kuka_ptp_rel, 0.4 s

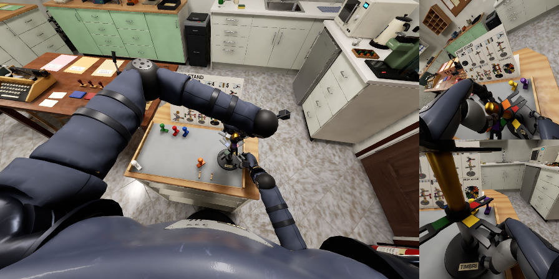R joints -14 12 -18 106 5 -37 54, 444 -94 29, 22 58 -78, 94 -34 1, 20, tips 18 23 124, 16 72 125, 6 44 73, -10 41 65, -21 40 59. L joints 89 0 -103 101 60 -103 132, 456 -51 242, -1 0 -100, -85 -52 1, 22, tips 16 -27 124, 24 -64 125, 6 -64 125, -9 -40 62, -21 -39 57. Torso joints 878. Base. Head 8 57. Camera 118 9 716, 54 8 -84, 14 -99 0

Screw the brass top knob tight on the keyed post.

R: PTP_REL {A1 -0.03, A2 0.07, A3 0.04, A4 0.50, A5 0.05, A6 -0.45, A7 0.03}
R: GRIP(24.0)
L: PTP_REL {A1 3.61, A2 12.62, A3 -3.84, A4 11.55, A5 -10.67, A6 27.02, A7 -33.96}
L: GRIP(7.6)
L: SET_ring({ring_x 0.1, ring_y 0.1, ring_z -2.7})
L: SET_little({little_x -0.5, little_y -0.3, little_z -2.5})
SET_torso({t1 -2.6})
